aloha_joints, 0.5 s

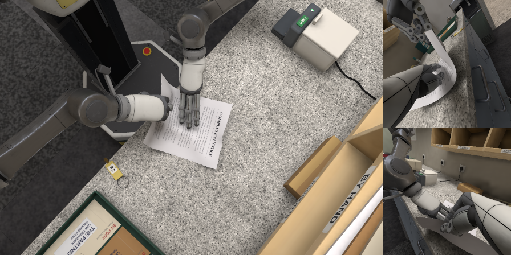R joints 34 65 -85 142 -1 -42 88, 378 -84 117, -12 40 -91, 86 50 10, 0, tips 17 41 136, 18 55 135, 7 47 74, -11 45 66. L joints 65 38 -124 122 -17 -56 88, 408 18 2, 23 3 -97, -49 87 -8, 40, tips 30 -104 101, 29 -155 104, 5 -165 110, -19 -156 106. Torso joints 850. Camera 623 -233 953, -15 17 -97, 75 66 -1
[1.141, 0.655, -2.166, 2.124, -0.298, -0.980, 1.539, 0.38, 0.030, -0.104, 0.101, 0.029, -0.155, 0.104, 0.005, -0.165, 0.110, -0.019, -0.156, 0.106, 0.595, 1.132, -1.481, 2.473, -0.017, -0.729, 1.531, 0.00, 0.017, 0.041, 0.136, 0.018, 0.055, 0.135, 0.007, 0.047, 0.074, -0.011, 0.045, 0.066, 0.850]

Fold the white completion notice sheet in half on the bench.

[1.140, 0.657, -2.166, 2.120, -0.300, -0.974, 1.539, 0.38, 0.030, -0.104, 0.101, 0.028, -0.155, 0.104, 0.005, -0.166, 0.110, -0.019, -0.156, 0.106, 0.594, 1.132, -1.481, 2.473, -0.017, -0.728, 1.531, 0.01, 0.018, 0.051, 0.133, 0.019, 0.049, 0.134, 0.007, 0.047, 0.074, -0.011, 0.045, 0.066, 0.850]
